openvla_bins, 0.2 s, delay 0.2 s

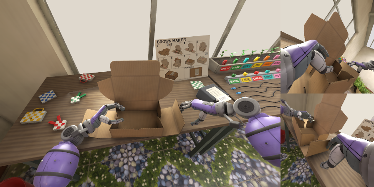R 228 118 543, -35 67 66, -67 -67 33, 59, tips 15 10 125, 21 83 126, 4 84 125, -12 85 122. L -89 98 528, 99 9 13, -3 91 -42, 38, tips 17 -20 123, 21 -73 125, 4 -73 125, -12 -74 121. Base. Head -1 45. Camera 531, 0 -71 -70

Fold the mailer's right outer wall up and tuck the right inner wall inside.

109 117 123 139 108 112 158 128 128 128 128 128 128 128 128 128 128 128 128 128 128 128 127 128 129 114 128 127 128 128 128 128 128 128 128 128 128 128 128 128 128 128 128
